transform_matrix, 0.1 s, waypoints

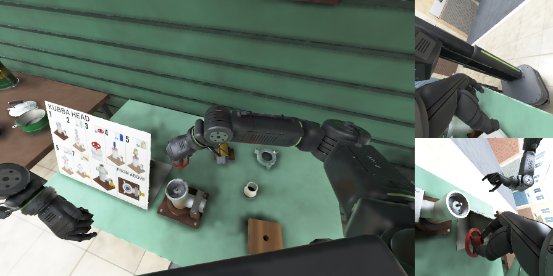R 412 38 178, 37 11 -92, -27 96 1, 6, tips 13 26 104, 14 50 105, 5 38 53, -9 35 47, -18 35 43. L 267 296 134, 17 -28 -95, 85 53 -1, 41, tips 12 -3 104, 13 -75 105, 5 -37 62, -8 -34 55, -18 -33 50. Base. Head -8 52. Camera 128 -9 629, 61 -9 -79, -14 -99 0
right matrix: -0.891 -0.266 0.368 0.412 -0.241 0.964 0.113 0.038 -0.385 0.012 -0.923 0.178; gripper: 0.006; thumb: 0.013 0.026 0.104; index: 0.014 0.050 0.105; middle: 0.005 0.038 0.053; ring: -0.009 0.035 0.047; little: -0.018 0.035 0.043
left matrix: -0.507 0.846 0.168 0.267 0.799 0.534 -0.277 0.296 -0.324 -0.006 -0.946 0.134; gripper: 0.041; thumb: 0.012 -0.003 0.104; index: 0.013 -0.075 0.105; middle: 0.005 -0.037 0.062; ring: -0.008 -0.034 0.055; little: -0.018 -0.033 0.050
base: 0.000 0.000 0.000
head: -0.143 0.902

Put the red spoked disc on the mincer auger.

right matrix: -0.804 -0.499 0.323 0.336 -0.462 0.866 0.190 0.054 -0.374 0.004 -0.927 0.192; gripper: 0.000; thumb: 0.014 0.037 0.101; index: 0.015 0.040 0.101; little: -0.018 0.034 0.043
left matrix: -0.504 0.846 0.171 0.267 0.801 0.532 -0.273 0.296 -0.322 -0.001 -0.947 0.134; thumb: 0.013 -0.003 0.104; index: 0.013 -0.076 0.106; ring: -0.008 -0.035 0.055; little: -0.017 -0.033 0.049
head: -0.136 0.900
